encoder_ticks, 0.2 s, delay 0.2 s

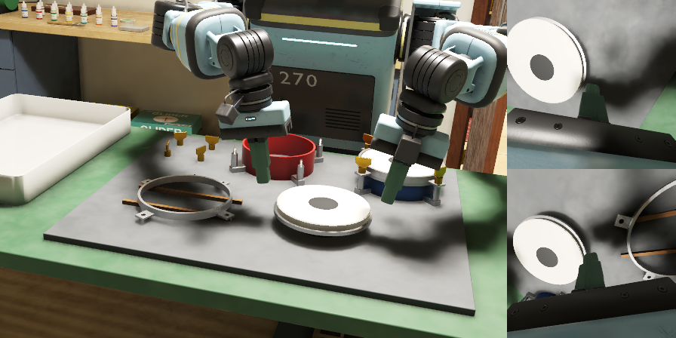R joints 127 6 -94 53 -75 83 -134, 634 -8 90, 0 20 -98, 1 -98 -20, 0. L joints 129 32 -98 68 -72 83 -145, 633 203 87, -1 -20 -98, 0 98 -20, 0. Torso joints 361. Base. Camera 1582 205 489, -90 -22 -37, -25 97 5
3489,2111,973,2651,1198,2987,527,0,3515,2408,927,2826,1226,2987,402,0,361,0,0,2048

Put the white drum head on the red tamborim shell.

3470,2105,967,2652,1186,2968,531,0,3495,2406,924,2833,1214,2966,407,0,361,0,0,2048
